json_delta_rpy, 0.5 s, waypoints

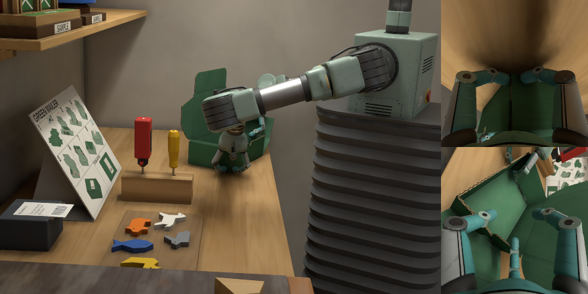R 547 -141 955, 5 85 -53, 86 23 45, 67, tips 0 -41 144, 36 21 145, -36 21 144. L 478 68 869, 19 -25 -95, 54 84 -11, 27, tips 0 20 130, 14 -9 129, -24 -14 136. Base. Camera -312 1636 1438, 45 -85 -27, -88 -48 5

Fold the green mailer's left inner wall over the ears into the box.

{"right": {"position": {"x": -2.1, "y": -0.2, "z": -11.0}, "rotation": {"roll": 0.2, "pitch": 1.7, "yaw": 0.0}, "grip": 0.55, "thumb": {"thumb_x": 0.0, "thumb_y": -0.4, "thumb_z": -0.2}, "index": {"index_x": 0.3, "index_y": 0.2, "index_z": 0.1}, "middle": {"middle_x": -20.0, "middle_y": -6.8, "middle_z": -0.8}}, "left": {"position": {"x": 0.5, "y": 0.5, "z": 1.8}, "rotation": {"roll": -9.6, "pitch": -0.3, "yaw": -2.1}, "grip": 0.07, "thumb": {"thumb_x": 0.0, "thumb_y": -6.2, "thumb_z": -2.4}, "index": {"index_x": -5.7, "index_y": 4.8, "index_z": -3.1}, "middle": {"middle_x": 16.1, "middle_y": 10.1, "middle_z": -11.9}}, "base": {"forward": 0.0, "left": -0.5, "turn_left": 0.0}}
